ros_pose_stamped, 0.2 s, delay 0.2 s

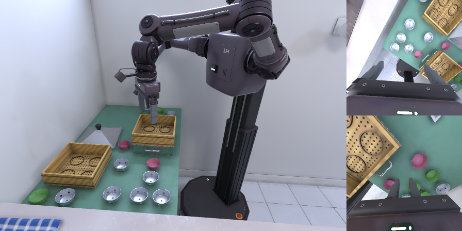R 364 -368 154, -11 -4 -99, 38 -92 0, 25. L 560 135 396, 0 0 -100, 0 -100 0, 110. Base. Camera 764 715 715, -41 -78 -47, -89 46 3
right_pose: {position: {x: 0.3636, y: -0.3676, z: 0.1540}, orientation: {x: 0.979, y: 0.193, z: -0.060, w: 0.010}}
right_gripper: {position: 0.0249}
left_pose: {position: {x: 0.5598, y: 0.1348, z: 0.3962}, orientation: {x: -1.000, y: 0.000, z: 0.001, w: 0.001}}
left_gripper: {position: 0.1100}
base: {forward: 0.0000, left: 0.0000, turn_left: 0.000}

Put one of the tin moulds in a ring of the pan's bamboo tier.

right_pose: {position: {x: 0.3545, y: -0.4622, z: 0.1235}, orientation: {x: 0.994, y: 0.071, z: -0.085, w: 0.008}}
left_pose: {position: {x: 0.5599, y: 0.1352, z: 0.3960}, orientation: {x: -1.000, y: 0.000, z: 0.000, w: 0.001}}
base: {forward: -0.0002, left: 0.0000, turn_left: 0.000}
